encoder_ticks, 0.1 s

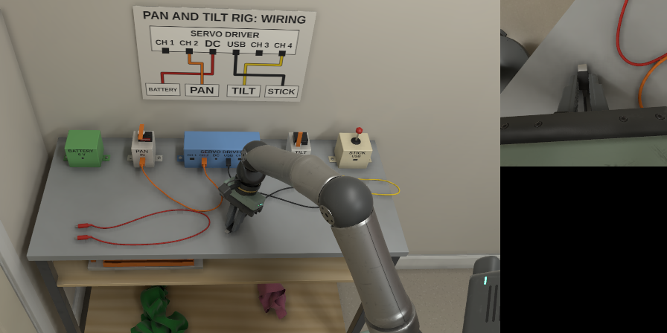R joints 2 30 -20 97 33 65 -123, 551 -71 17, 1 35 -94, 100 -5 -1, 14. Torso joints 342. Camera 88 599 1154, 36 -57 -74, -80 -60 7
2065,2390,1824,3155,2419,2786,648,14,342

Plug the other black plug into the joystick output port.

2064,2347,1810,3159,2409,2809,696,7,342
